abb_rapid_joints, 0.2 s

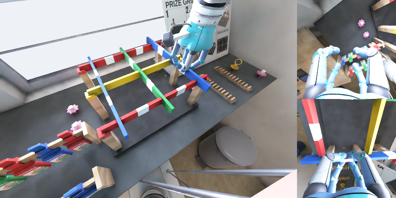R joints 77 59 -99 123 -113 63 -60, 365 -221 910, 10 1 -100, 83 -55 7, 8, tips 0 -10 122, 11 0 122, 0 12 122, -12 0 122. L joints 62 70 -61 121 -94 88 0, 386 284 1016, 0 0 -100, 45 -89 -1, 49, tips 0 31 123, 31 0 123, 0 -31 123, -31 0 123. Torso joints 532. Base. Head -20 54. Camera 145 -25 1117, 55 -20 -81, -34 -94 0
T_ROB_R: MoveAbsJ [76.8,58.5,-99.1,122.8,-112.6,62.5,-60.4], vmax, fine, tool0;
T_ROB_R: g_MoveTo 7.9;
T_ROB_R: Set_thumb [0.0,-9.8,121.6];
T_ROB_R: Set_index [10.5,0.0,122.0];
T_ROB_R: Set_middle [0.0,11.5,122.3];
T_ROB_R: Set_ring [-11.6,0.0,121.7];
T_ROB_L: MoveAbsJ [61.5,69.8,-61.2,120.8,-94.5,87.9,-0.1], vmax, fine, tool0;
T_ROB_L: g_MoveTo 48.5;
T_ROB_L: Set_thumb [0.0,31.0,123.0];
T_ROB_L: Set_index [30.7,0.0,123.0];
T_ROB_L: Set_middle [0.0,-30.9,123.2];
T_ROB_L: Set_ring [-30.6,0.0,123.2];
Set_torso [532.5];
Set_base [0.0,0.0,0.0];
Set_head [-20.1,53.9];

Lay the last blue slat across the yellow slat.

T_ROB_R: MoveAbsJ [76.2,58.1,-99.3,122.2,-113.4,62.2,-60.3], vmax, fine, tool0;
T_ROB_R: g_MoveTo 0.0;
T_ROB_R: Set_thumb [1.0,7.1,109.9];
T_ROB_R: Set_index [-11.5,1.0,108.0];
T_ROB_R: Set_middle [3.0,-15.5,102.3];
T_ROB_R: Set_ring [12.4,1.0,105.7];
T_ROB_L: g_MoveTo 48.2;
T_ROB_L: Set_thumb [0.0,30.5,123.0];
T_ROB_L: Set_index [30.9,0.0,122.9];
T_ROB_L: Set_middle [0.0,-31.0,123.2];
T_ROB_L: Set_ring [-30.7,0.0,123.2];
